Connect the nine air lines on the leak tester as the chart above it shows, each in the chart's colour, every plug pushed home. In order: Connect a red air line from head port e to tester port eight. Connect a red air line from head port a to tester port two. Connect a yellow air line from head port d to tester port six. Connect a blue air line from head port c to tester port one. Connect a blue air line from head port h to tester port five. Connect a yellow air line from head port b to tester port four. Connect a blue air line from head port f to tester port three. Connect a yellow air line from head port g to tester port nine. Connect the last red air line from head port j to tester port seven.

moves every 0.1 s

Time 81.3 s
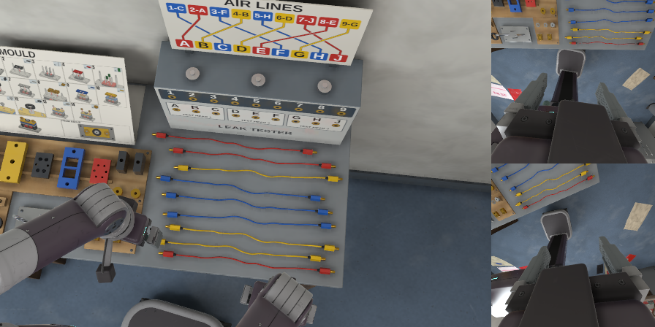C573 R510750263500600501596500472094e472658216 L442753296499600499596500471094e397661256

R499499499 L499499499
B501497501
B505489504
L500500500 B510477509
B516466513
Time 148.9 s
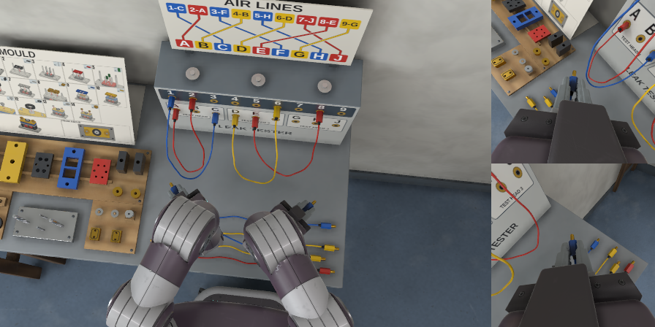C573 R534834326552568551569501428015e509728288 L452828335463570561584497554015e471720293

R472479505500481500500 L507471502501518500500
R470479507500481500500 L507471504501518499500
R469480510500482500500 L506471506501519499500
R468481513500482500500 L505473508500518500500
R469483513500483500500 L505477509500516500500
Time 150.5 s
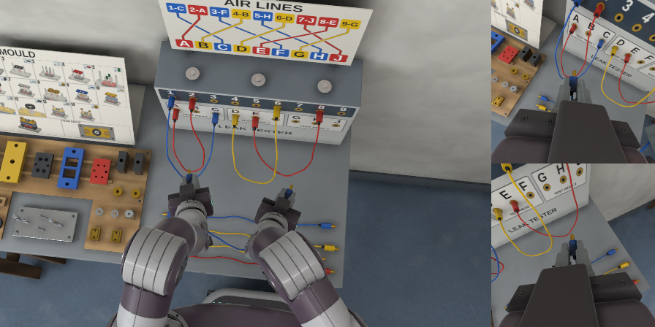C573 R525823331529569567592500460015e520716276 L466812337490569571598495518015e467705277

L504498498 B496450500
B497459500
B498476500
hold
hold
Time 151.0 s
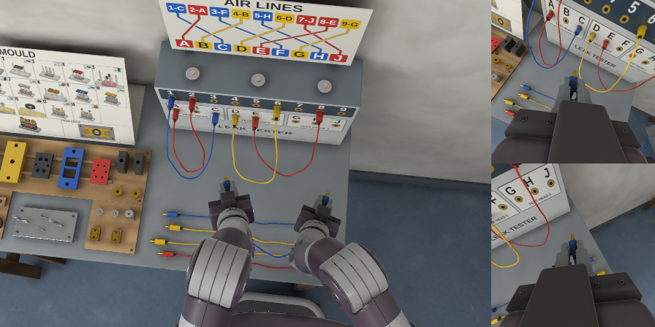C573 R544823327528569567592501460015e537716273 L485812333489569571598496518015e483705274

hold
hold
hold
hold
hold
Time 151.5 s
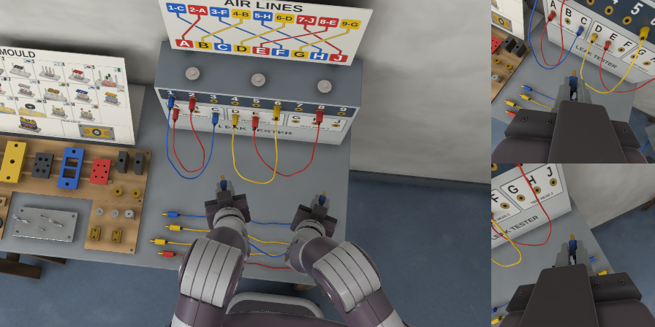C573 R543823327528569567592501460015e537716273 L484812333490569571598496518015e483705274

hold
hold
hold
R504497506500493500500 L518494504500508500500
R506494514500485500500 L534489511500515500500
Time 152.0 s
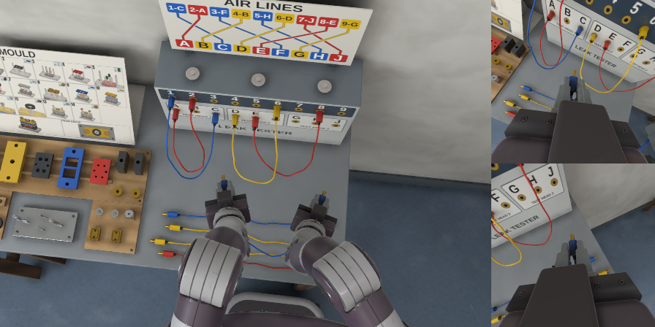C573 R543822328526569568593500463015e538716273 L485811334492569572599496515015e483705274

R508495526500482501500 L538489523501518499500
R508499537500482501500 L533492535501518499500
R507505548500487500500 L523497546500514499500
R506510552500493500500 L514500552500508499500
R505515554501497500500 L508502554
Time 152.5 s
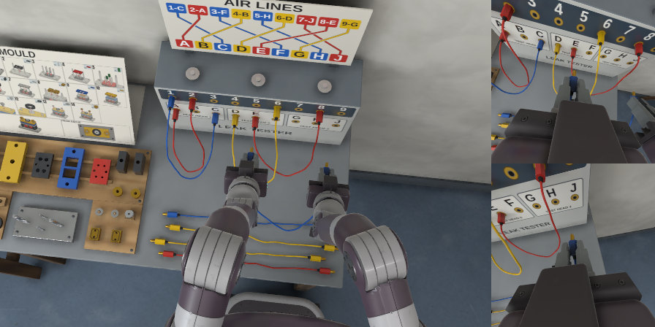C573 R547824349509569572599500488015e550720282 L500809353511569571599495489015e484707280

R504517551 L505503550501501500500
R496513539 L504501538
R488508527 L503500526
R482505521 L502499519
R482505519 L502499517
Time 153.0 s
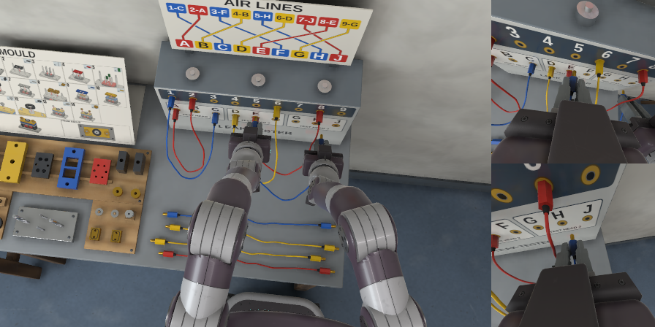C573 R545830367508568572599500489015e549730292 L502811371512569571599495488015e485714291

R488503512 L501500511
R496501504
hold
L501497498
hold
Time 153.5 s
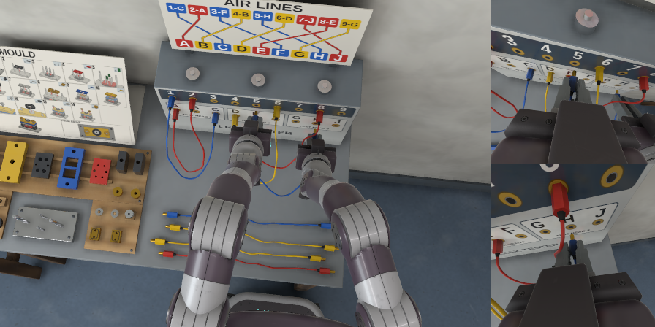C573 R541831372508568573599500489015e547733294 L503811375512569572599495489015e485715292

hold
L500500500
hold
hold
hold
R501498503500499500500 L500498503
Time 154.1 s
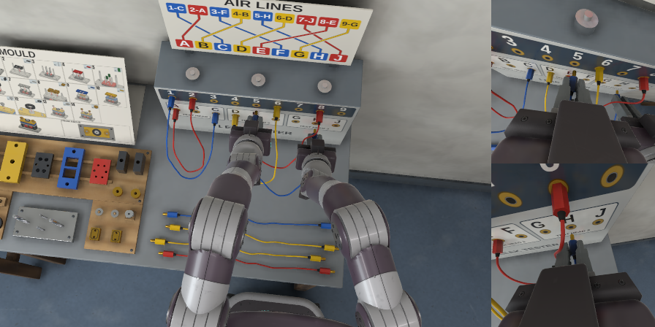C573 R541831372508568573599500489015e547733294 L503811375512569571599495489015e485715292

R502497507499498500500 L499498507499500500500
R503498510 L499498509
R502498510 L500499510
R501499512 L502499512
R501498515 L502499514
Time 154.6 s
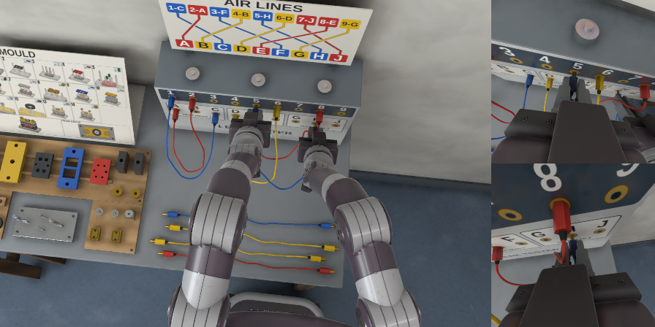C573 R542831377507569572600500491015e548734296 L503811380512570570599495489015e485717295

R502499518 L502499518
R502499520 L503499521
R502499518 L503499520
R502499514 L502499516
R501499507 L501499506
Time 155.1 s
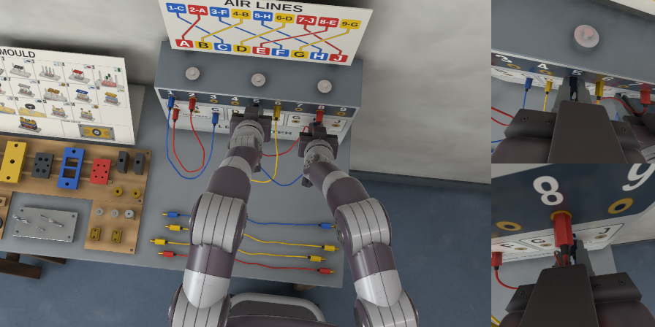C573 R542831379507571571600500491015e549736298 L503811383512572569599495489015e485720298

R500499499 L500498499
R500499497 L500498497
hold
hold
hold
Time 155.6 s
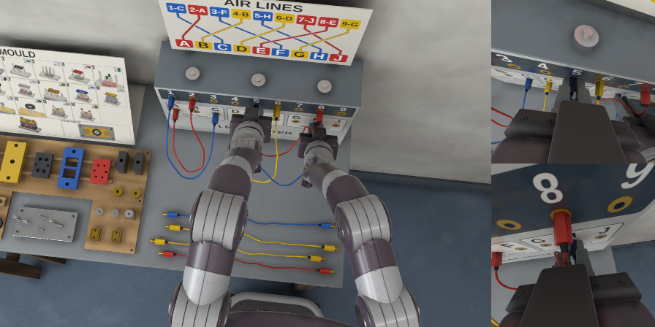C573 R542831379507569572600500490015e549735297 L503811383512570570599495489015e485718296

hold
L500498498
R500498497 L500498497
L500497496
hold
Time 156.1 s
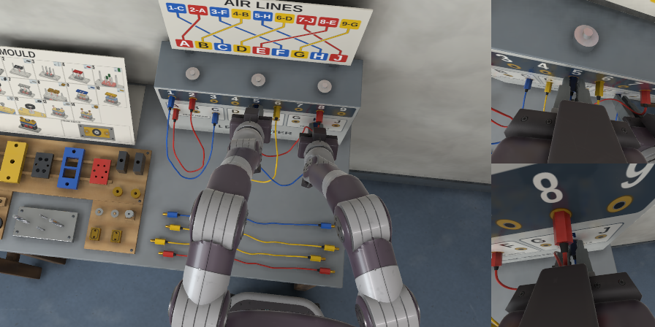C573 R542831379507569572600500490015e549735297 L503811383512570571599495489015e485718296

hold
R500499496500500500512 L500498496501500500512
hold
R500498497
R501499500
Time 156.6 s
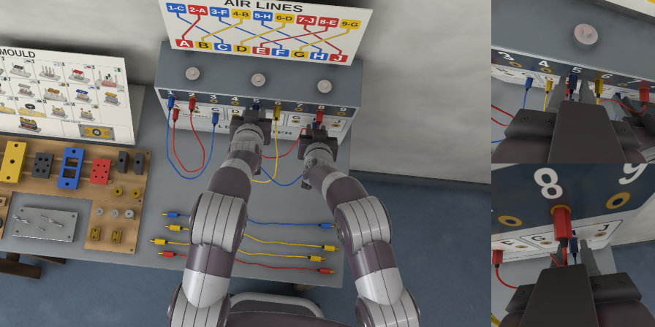C573 R542830378507569572600500490027e549735296 L503810381512569571599495489027e485718295

R500497493 L499499492
R498492475 L497498475
R496486457 L495495458
R496483447501501500500 L494494448500499500500
R497483446500502500500 L492495446500498500500
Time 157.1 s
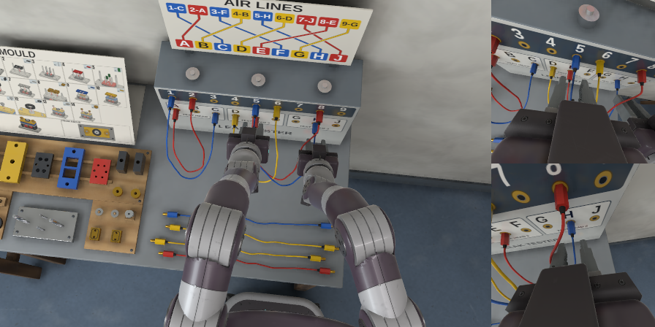C573 R541826364507569573600500490027e547726289 L501809367512569571599495489027e484712287

R498485447500503500500 L491496447499497500500
R499487447500505500500 L487497448499495501500
R502489446499509500500 L482497448499492501500
R505492448499512499500 L477499451499488501500
R509497455500516499500 L473503459499485501500
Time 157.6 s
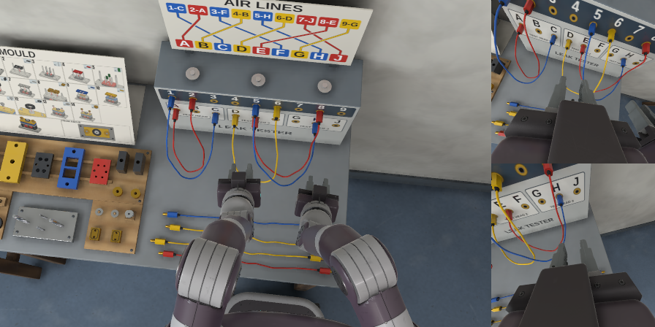C573 R540820339513569571598501481027e543715274 L494807343505569572600495498027e482704272

R512504464500519499500 L471508469499483501500
R514509475500520500500 L471513480499481501500
R514512483500520500500 L471517487499481501500
R514514488499519500500 L472519491500481501500
R513515490499519500500 L473520494500481501500
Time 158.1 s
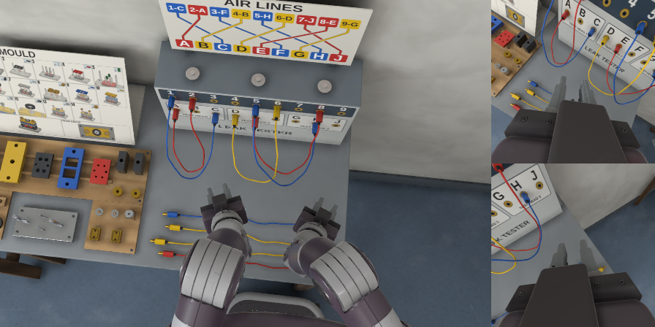C573 R547824324538569562585501447027e535718273 L478814331480570569595496532027e484706275

R513515491500519499500 L475522495500481501500
R512516492500520499500 L476523496499481501500
R511517493500519500500 L477525497499482501500
R510518493500519500500 L477525497500482501500
R509518492500519500500 L479526495500482501500
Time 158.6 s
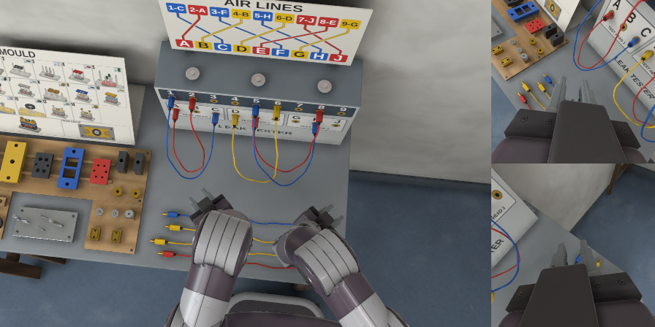C573 R553833321557569545562500422027e530727280 L465826330458570558580498561027e487717288

R507519491500519500500 L480527494500481501500
R506519490500519500500 L481527493500481501500
R506519489500519500500 L482527492500482501500
R504519488501519500500 L483527491500482500500
R502519486500518500500 L485526490500482500500
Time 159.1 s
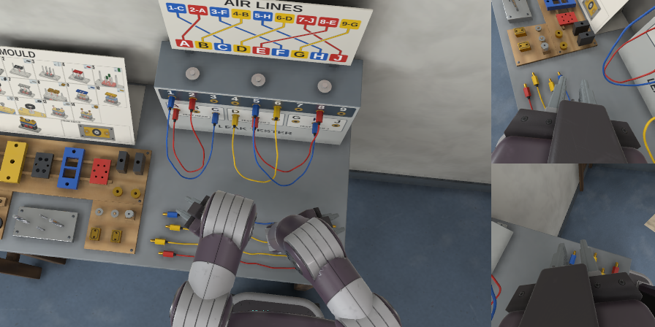C573 R556844316569569523531500405027e526738287 L455841327440569540555499583027e489732299

R501518485500518500500 L486524489499482501500
R499517484500519500500 L487522487499482501500
R498517482500519500500 L488520485500482500500
R496516482500518500500 L490519485500483500500
R496515481500517500500 L492517484500484501500
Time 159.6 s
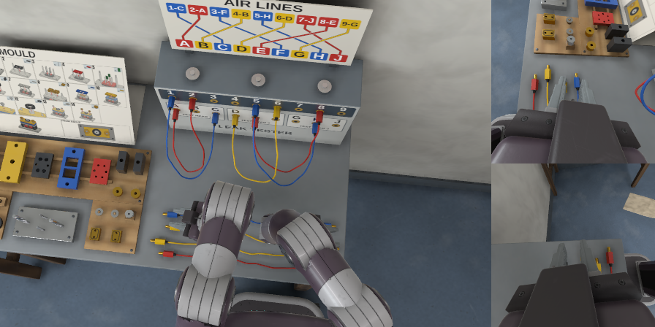C573 R555853307573568499499500400027e524748291 L448853320430569518526500597027e488744307

R496512484500514500500 L494513487500487501500
R498506491 L497506492500493500500
hold
hold
hold
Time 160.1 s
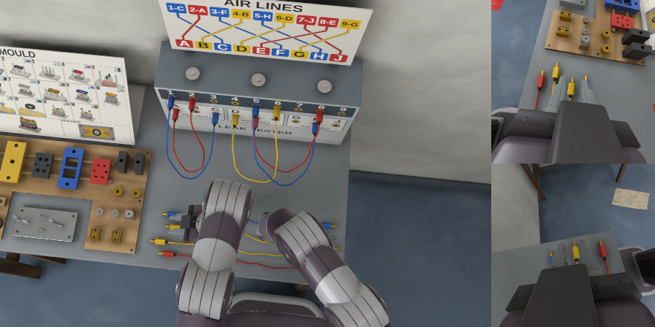C573 R554857303573568490486500401027e523751292 L446857317428569510514501599027e488748308

L501499500
hold
R501500500 L501499501
R502500501 L501499501
hold
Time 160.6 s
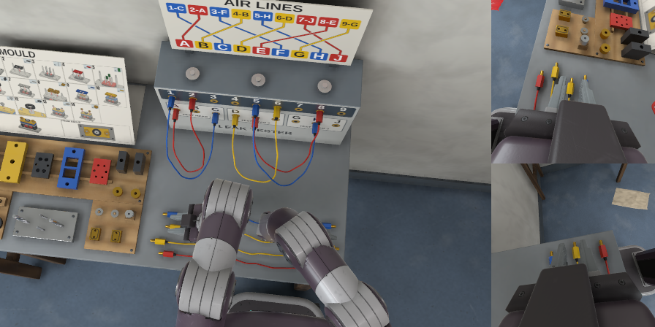C573 R554857304573568490486500401027e524752292 L446857318428569510514500599027e488748309

R501499499
hold
hold
R500507499501500501500 L500507499
R499519499 L500520499
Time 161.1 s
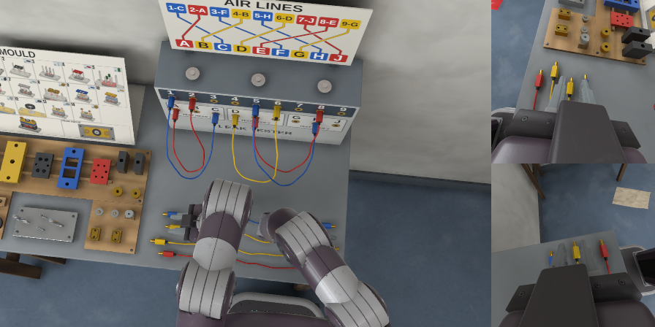C573 R554859304572569490486500401027e524752292 L446859318428569510514501599027e488749309

R499525499 L500526499
R499523499 L501524500
R500517499 L501517499
R500511499 L501511498
R500506499 L501505498
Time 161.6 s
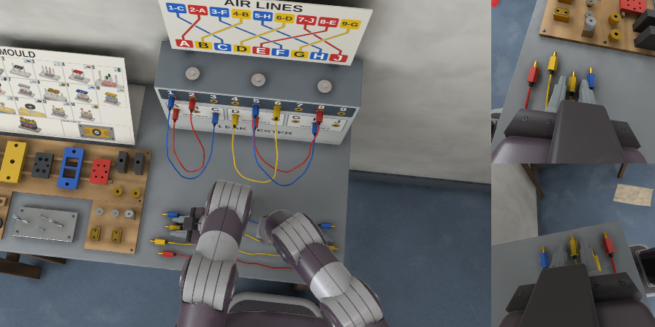C573 R553868304572569490486500401027e522762293 L446869318428568510514501599027e488760311

L501502499
hold
R501499499500500501473 L500500499500500500473
hold
hold
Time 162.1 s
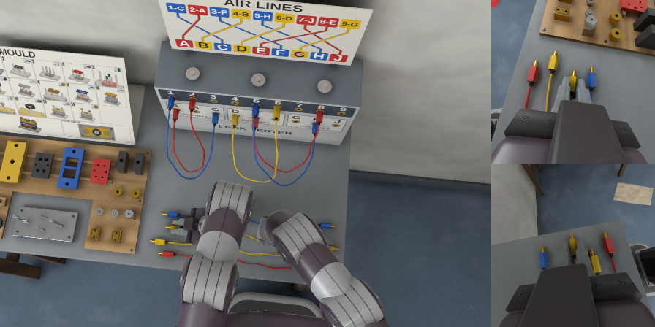C573 R553869304572569490486500401015e523762293 L446869318428568510514501599015e489760311

R500500500 L500500500
hold
hold
R498482504501496501500 L498482504500504500500
R495464510501492501500 L496465509500508500500
R491458515502487501500 L494459512500513499500
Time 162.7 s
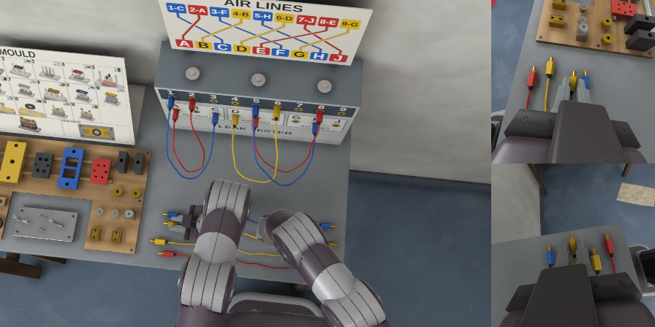C573 R552862306571570495492501400015e523755292 L446863320429569514519501598015e487753310

R488462517502483500500 L493464514501516500500
R485466519502481501500 L493470515501518500500
R483469519502481501500 L494474514501518500500
R481470517502482501500 L496475513501518500500
R479470515503482501500 L498476511501518500500
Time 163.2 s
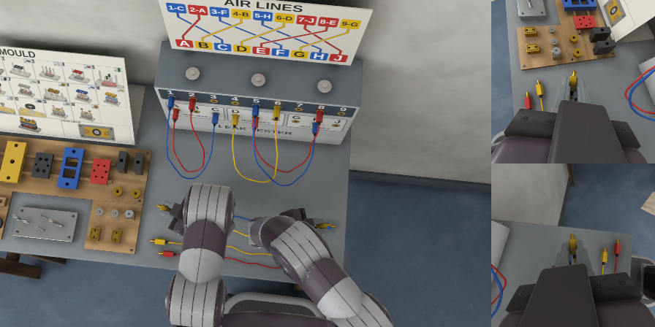C573 R544845316567571520524505403015e521739284 L443848327438570535549499587015e479738304

R478470513503481502500 L500476509500518499500
R476470512502481502500 L501477507500518499500
R474470511502481502500 L503478507501518499500
R473471511503481501500 L504479506501519500500
R471472510503481501500 L505479505501519500500
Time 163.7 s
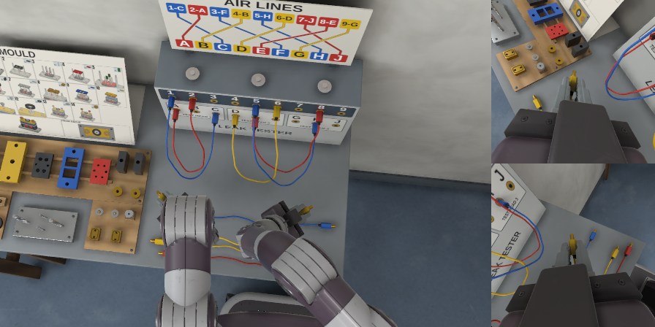C573 R531829322554572544555510417015e521726275 L443836332454570554574498567015e471727296

R470473509502482502500 L506479504501518499500
R468474508502482502500 L508480503501518499500
R468475508502481502500 L509481503501518499500
R467476508502481502500 L510483504501518499500
R466477509502481502500 L511483505501519499500
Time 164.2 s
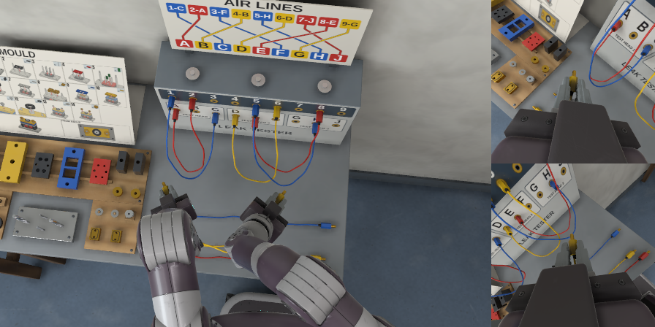C573 R514816327534571562579514440015e523717267 L447827334475570567592495539015e463717287

R466479511503481502500 L512485506500518499500
R470483511503483502500 L511487507500516499500
R481489507502490501500 L507492505500510500500
L503496501501504500500
R500499500 L502498500501501500500
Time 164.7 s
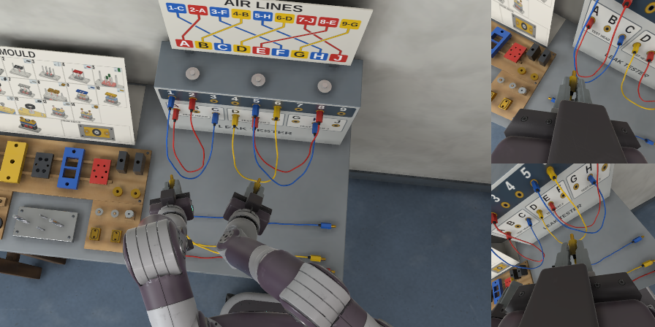C573 R501809332518569570590517460015e524714264 L451822337491570571598495518015e460713283

R501500499500500501500 L501499499
hold
hold
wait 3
L501499498
hold
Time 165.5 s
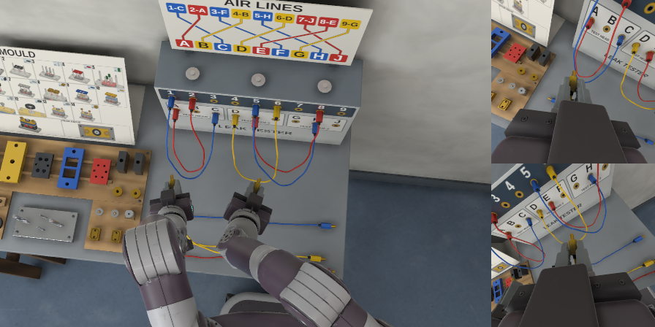C573 R501809332517569570590518460015e524714265 L451822337491570571598494518015e460714283

hold
hold
R482496508501492500500 L504497505500507500500
R464493518501485501500 L506496513500514499500
R460493530502482502500 L507497525501518499500
R469495539502482502500 L508500535501518499500
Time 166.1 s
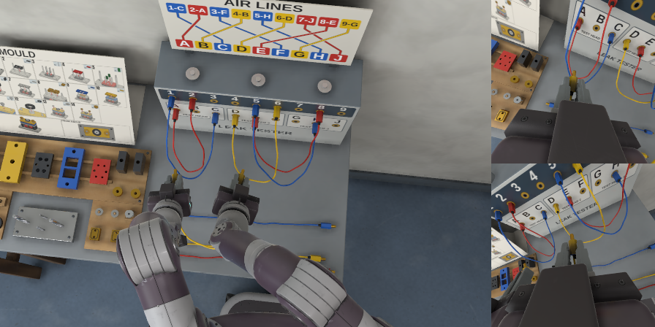C573 R490808339505568573595519475015e522716267 L453821342503569572600494502015e457714284

R483498548502486502500 L509505545500513499500
R496500553501491502500 L508510551500508500500
R503502554501495501500 L508515552
R505502551 L508516549501501500500
R505501540 L510513538
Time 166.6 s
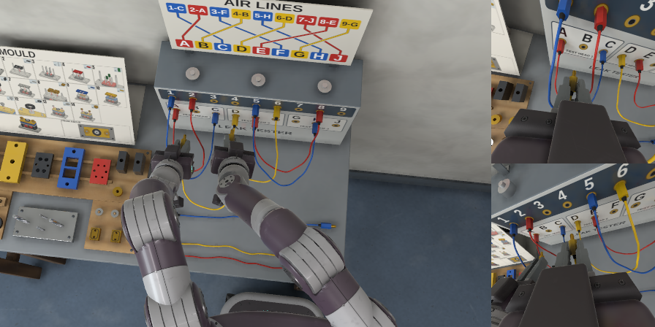C573 R487809365494568573597521489015e524725281 L456828368513570571599493488015e456724298

R504499528 L512509527
R503499522 L513506521
R503499519 L513505518
R503500513 L509503511
L504501504
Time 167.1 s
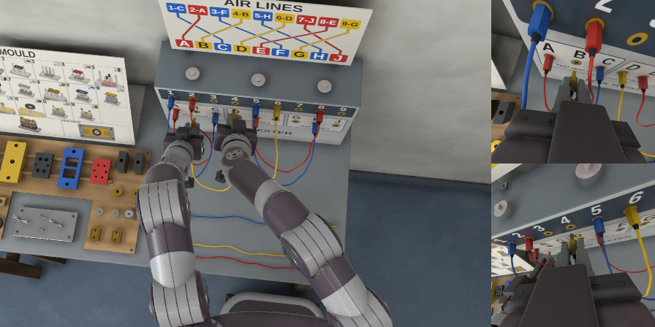C573 R488809377494567574597521490015e525731287 L462832379513569571599493489015e460731304

hold
hold
hold
hold
R501499499
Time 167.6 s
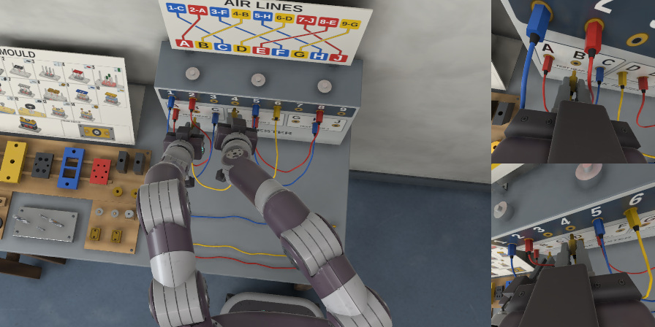C573 R488809378494567574597521490015e525732288 L462832379513569571599493488015e460731304

hold
hold
hold
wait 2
R502499502 L501499504
R502498505 L502499509
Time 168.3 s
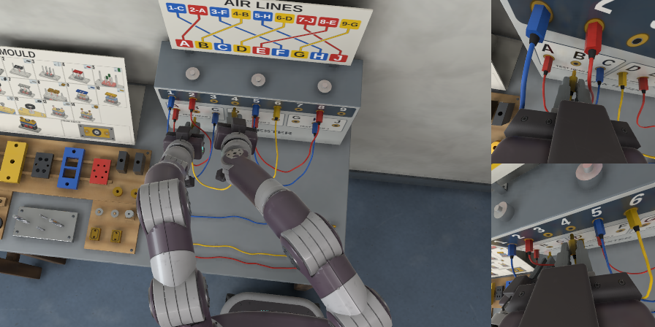C573 R488809378494567574597521490015e525732288 L462832380513569571599493489015e460731305

R502499508 L503499511
R502499509 L503498510
R502499512 L502498512
R502499514 L502498515
R503499518 L502498519
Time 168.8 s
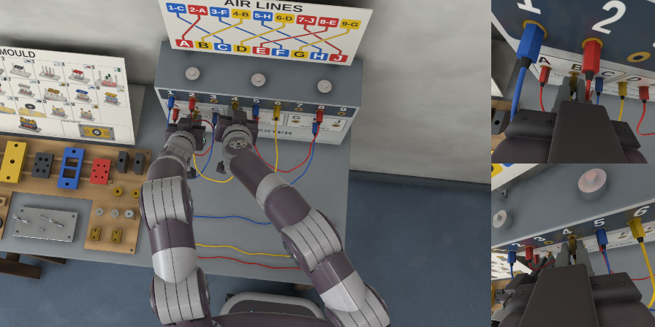C573 R488809383494567574597521490015e526735291 L463832386513570570599493489015e461734307

R503499521 L502499521502500500500
R503499521 L502499521
R502500518 L502499519
R501500506 L501499506
R501499498 L500499499
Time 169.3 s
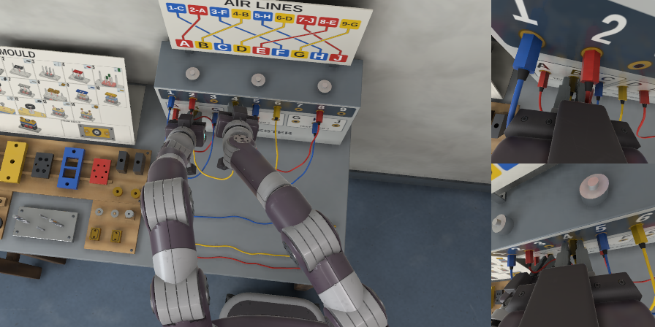C573 R489809384493568573597521490015e526738292 L463832387513570570599493489015e461735308

R501499497 L500499497
hold
hold
hold
R502499498500500500512 L501499499500500500512
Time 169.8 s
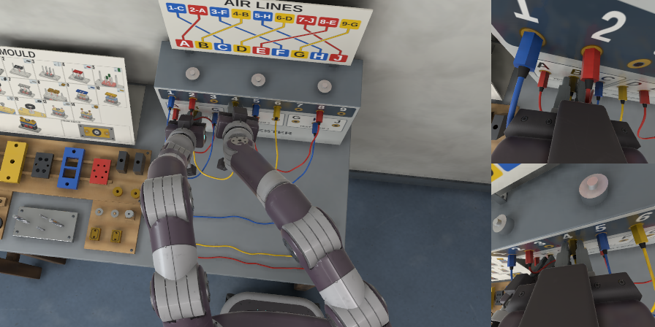C573 R489809384493567574597521490015e526736291 L463832387513569571599493488015e461734308

L501499498
R501499498
hold
R499498489 L499495489
R498497472 L498490472
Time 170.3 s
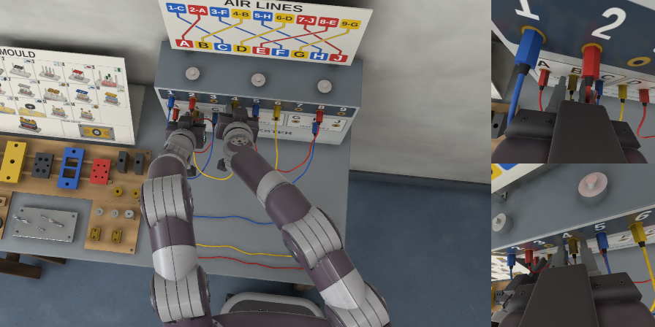C573 R488809383493567574597521490027e526735290 L463832386513569571599493488027e461733307

R498496455500501500500 L496485457
R498495447 L495483449500499500500
R500495445500502500500 L494483446500498500500
R503497445499503500500 L494484446500497500500
R508497446499506499500 L492487448500495500500
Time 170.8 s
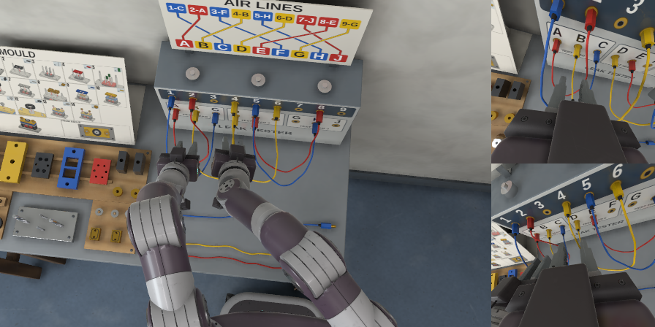C573 R487807358495567574597521488027e524722277 L459824361511568572599493491027e459720293

R513497446498509499500 L490489449499492501500
R520500449498512499500 L487493452499488501500
R529504454498515498500 L485498458499485501500e501491485
R534508463498518498500 L485504468499482501500e503498494
R536513473497519498500 L485508479499481501500e506504502
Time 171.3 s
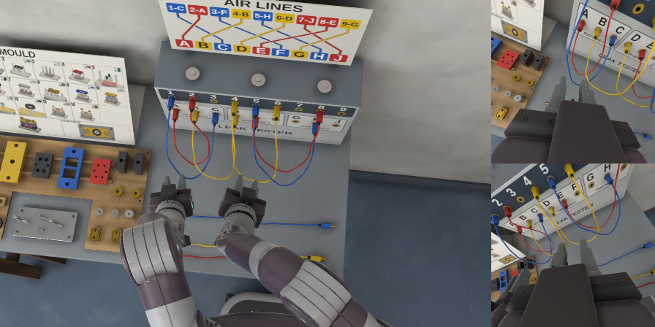C573 R498808334512569572592519466027e524714265 L452821339495569572599494513027e459713283

R538517480497519498500 L486511486499480501500e508509507
R538519485497519498500 L488513490499480501500e509510512
R537520488498519498500 L489515493499481501500
R536522490498519497500 L489516495499481501500
R535523492497519497500 L490516496499480501500
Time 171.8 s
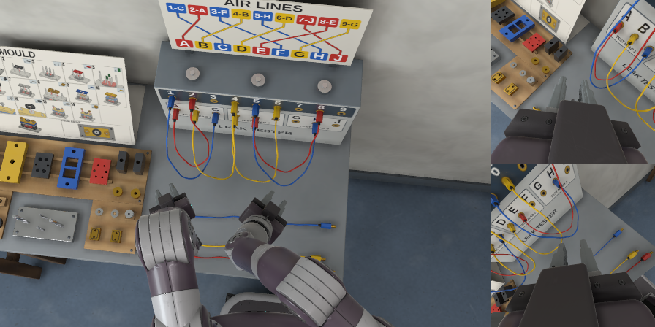C573 R516818326536571561577515437027e522718268 L445829334470570565589496546027e464719289

R533524493497518498500 L492517497499480501500
R532525494498518499500 L494518497499481501500
R531526493498518498500 L495518496499481501500
R529527493498518498500 L496518496499481501500
R527527494498518498500 L497519496499481501500
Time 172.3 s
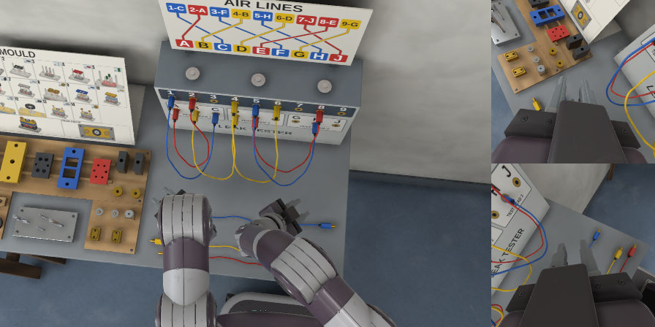C573 R532832324556572542553509415027e521728277 L441838333449570549568498573027e471728298

R526527494498518499500 L499519495500481501500
R525527494498518499500 L500519494500481501500
R523526494498518498500 L502519493499481501500
R521524495498518498500 L503518493499481501500
R520522495498518499500 L505517493499481501500
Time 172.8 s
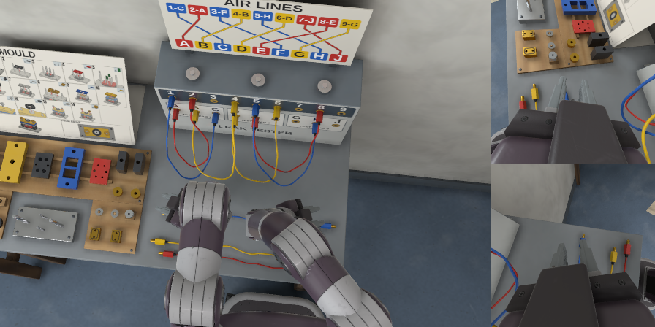C573 R544846321568571519522504403027e522742288 L441849331434570528539500592027e479739306

R518521495499518499500 L506515492499481501500
R516519495499517498500 L507515491499481501500
R514517495498516498500 L508515491500483501500
R510513496498512499500 L507511493500487500500
L504505496
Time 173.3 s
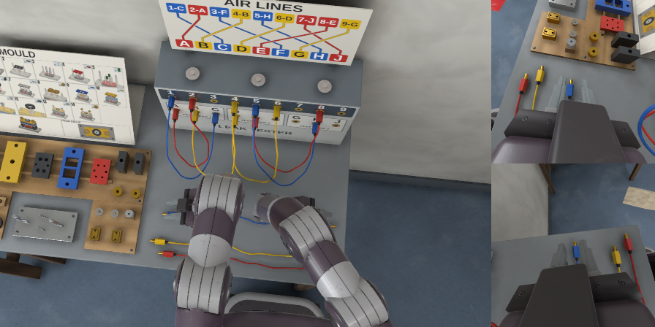C573 R552856319572569495493500400027e526754295 L444857327427569506510502600027e484749311

hold
L500499498500500500500
hold
hold
R501512500 L501511500
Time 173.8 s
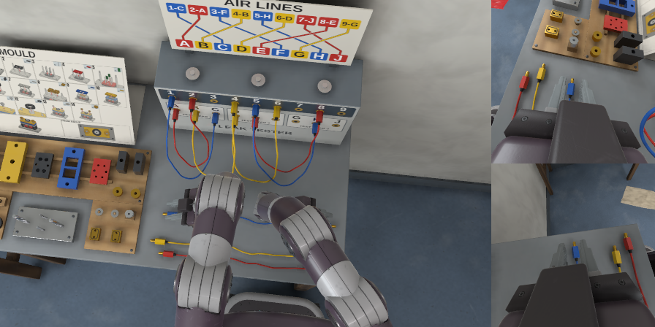C573 R552856319572569495493500400027e526754296 L444857327428569505508502600027e484749312

R501525500500501500500 L502522500501500500500
R501528500 L501525500
R500522500 L501521500
R500515499 L501515499
R500509498 L501509498
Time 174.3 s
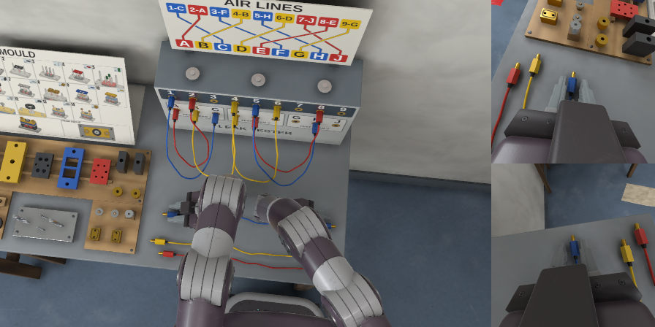C573 R552867320572569494491500400027e525766297 L444867327427569505508501600027e485760314

hold
R501501499 L500501499
hold
R501500499501500500473 L501499499501500500473
L501499499
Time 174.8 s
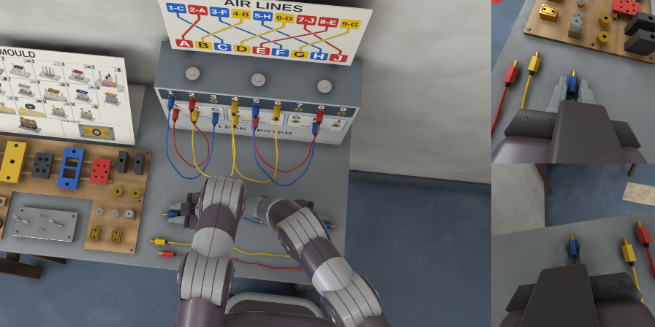C573 R552869319572569495492501400016e525767297 L444869327428569506508500600016e485761314

hold
hold
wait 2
R500481500500496500500 L500481501500504500500
R499464501500491500500 L500463503500509500500
R497459501500487501500 L500457504500513500500
